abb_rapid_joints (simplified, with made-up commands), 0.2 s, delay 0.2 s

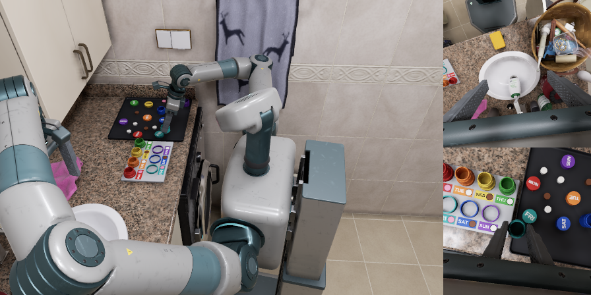R joints 83 86 -74 127 -95 80 29, 494 -452 967, 34 7 -94, 22 -98 1, 39. L joints 153 35 -118 95 -41 99 -128, 476 216 1300, 0 0 -100, 0 100 0, 128. Torso joints 646. Base. Camera -9 654 1918, 17 -72 -67, -98 -22 -1
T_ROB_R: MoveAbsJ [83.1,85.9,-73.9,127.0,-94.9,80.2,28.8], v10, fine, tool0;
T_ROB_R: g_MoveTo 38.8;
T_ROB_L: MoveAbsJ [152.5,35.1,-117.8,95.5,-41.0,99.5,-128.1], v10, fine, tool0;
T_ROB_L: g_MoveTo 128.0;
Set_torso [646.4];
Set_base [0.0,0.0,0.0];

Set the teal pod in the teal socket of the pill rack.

T_ROB_R: MoveAbsJ [87.2,73.5,-76.8,136.0,-97.8,84.0,46.9], v300, fine, tool0;
T_ROB_R: g_MoveTo 31.1;
T_ROB_L: MoveAbsJ [152.6,35.1,-117.9,95.5,-40.9,99.4,-128.1], v10, fine, tool0;
Set_base [0.1,0.1,0.0];
